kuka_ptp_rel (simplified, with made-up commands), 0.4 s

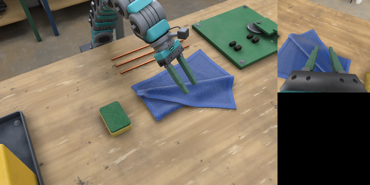R joints 13 7 -4 9 28 27 159, 687 57 970, 67 25 -70, 35 -94 0, 36. Torso joints 201. Camera 1016 -287 1514, -55 29 -78, 48 88 -2

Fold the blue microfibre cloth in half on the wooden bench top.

PTP_REL {A1 -3.55, A2 1.34, A3 -0.97, A4 -0.82, A5 2.49, A6 -1.18, A7 0.12}
